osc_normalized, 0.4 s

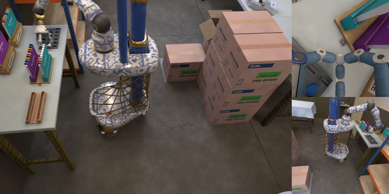R 485 -116 810, -1 67 -74, 87 38 33, 17, tips 0 -17 133, 14 8 132, -14 8 132. Base. Camera -14 1177 1915, -12 -58 -80, -99 13 6

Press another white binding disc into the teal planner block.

[-0.021, 0.009, 0.002, 0.051, 0.004, -0.001, 0.97, 0.000, 0.003, -0.006, 0.006, -0.002, 0.006, 0.000, 0.000, 0.000, 0.000, 0.000, 0.000]
